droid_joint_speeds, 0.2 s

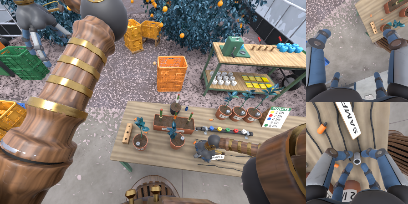R joints 91 68 -147 111 39 -54 -60, 321 -421 45, 0 1 -100, -32 95 1, 44, tips 0 -31 179, 32 0 179, 0 32 179, -32 0 179. L joints -31 109 81 85 -109 -100 33, 720 377 756, 0 0 -100, 0 -100 0, 195, tips 0 110 179, 110 0 179, 0 -110 179, -110 0 179. Torso joints 674. Base. Camera 111 -13 1062, 61 -8 -79, -13 -99 0

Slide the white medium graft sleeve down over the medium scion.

[0.01, -0.04, 0.00, -0.06, -0.01, 0.01, -0.04, 0.78, 0.000, 0.000, 0.000, 0.000, 0.000, 0.000, 0.000, 0.000, 0.000, 0.000, 0.000, 0.000, 0.00, 0.00, 0.00, 0.00, 0.00, 0.00, 0.00, 0.00, 0.000, 0.000, 0.000, 0.000, 0.000, 0.000, 0.000, 0.000, 0.000, 0.000, 0.000, 0.000, 0.000, 0.000, 0.000, 0.00]
